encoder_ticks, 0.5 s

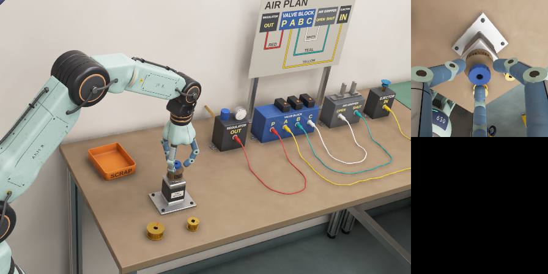R joints -14 29 80 -2 62 91, 539 139 1018, 1 0 -100, 25 -97 0, 43, tips 0 -30 147, 25 15 147, -25 15 147. Torso joints 274. Base. Camera -137 -1049 2031, 45 70 -55, 87 -48 11
1884,2383,2962,2024,2755,3079,43,0,-30,147,25,15,147,-25,15,147,274,0,0,2048

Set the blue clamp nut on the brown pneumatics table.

1884,2382,2964,2024,2752,3475,19,0,-17,144,11,7,142,-12,7,142,274,0,0,2048
